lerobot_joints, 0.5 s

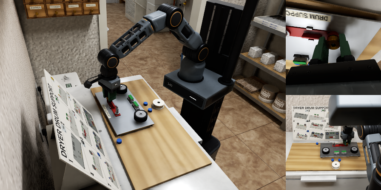R joints 7 41 79 0 60 170, 598 -63 59, 0 0 -100, 6 -100 0, 26. Torso joints 458. Camera 1057 629 657, -57 -58 -58, -74 67 6
{"j1.pos": 6.6, "j2.pos": 41.1, "j3.pos": 79.1, "j4.pos": -0.1, "j5.pos": 59.8, "j6.pos": 170.2, "grip.pos": 28, "t1.pos": 458.3}

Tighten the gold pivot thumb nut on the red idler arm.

{"j1.pos": 6.6, "j2.pos": 41.1, "j3.pos": 79.0, "j4.pos": -0.1, "j5.pos": 59.8, "j6.pos": 158.1, "grip.pos": 44, "t1.pos": 458.2}
